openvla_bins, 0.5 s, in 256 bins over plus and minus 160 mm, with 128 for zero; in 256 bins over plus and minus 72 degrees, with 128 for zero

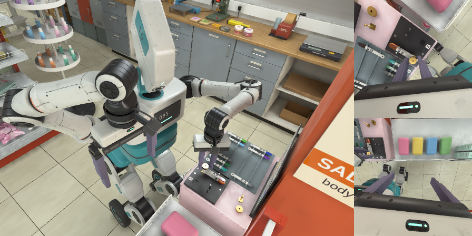R -121 124 567, -6 74 67, -72 43 -54, 128. L 117 195 896, -6 74 67, -100 1 -10, 33. Base. Camera 785, 6 -74 -67

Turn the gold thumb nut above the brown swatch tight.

128 128 128 128 128 128 255 128 128 128 134 49 57 66 128 128 128
